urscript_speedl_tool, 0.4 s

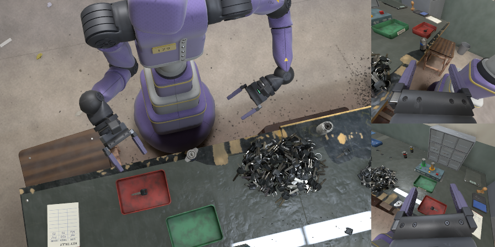R -138 1029 122, 55 28 -78, -74 -27 -62, 68. L 174 1228 314, -81 24 -53, -56 -8 82, 68. Camera 1363, 0 98 21, 100 -1 0

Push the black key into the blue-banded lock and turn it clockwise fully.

speedl(in_tool([-0.080, -0.020, 0.028, 0.01, -0.02, 0.01]), a=5) # right
rq_move(0) # right
speedl(in_tool([-0.075, -0.007, 0.019, 0.00, 0.00, 0.00]), a=5) # left
rq_move(0) # left
